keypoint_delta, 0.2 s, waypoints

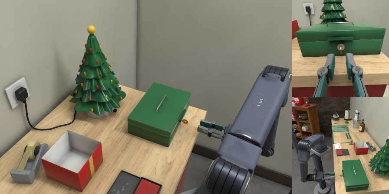R 239 709 712, -91 0 42, 42 0 91, 22. Camera 1659, 2 63 78, 100 -3 0

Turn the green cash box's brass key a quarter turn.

R491501505504502507497502493
